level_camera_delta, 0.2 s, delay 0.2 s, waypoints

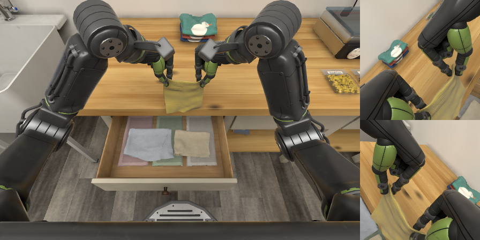R 58 331 352, -13 99 1, -47 -7 88, 0, tips 15 36 125, 16 52 126, 7 45 63, -10 43 56, -22 42 51. L -35 329 353, 14 99 1, -46 7 -89, 0, tips 16 -37 125, 17 -53 126, 6 -45 63, -10 -43 56, -22 -42 51. Base. Head 0 56. Camera 1326, 0 83 55, 100 0 0

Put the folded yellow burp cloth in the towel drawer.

R490502485496500499500t502520492i504481491m500500501r500500500l500500500 L490502484496500501500t501478492i503522491m500500500r500500500l501501501 B500500500 E500500
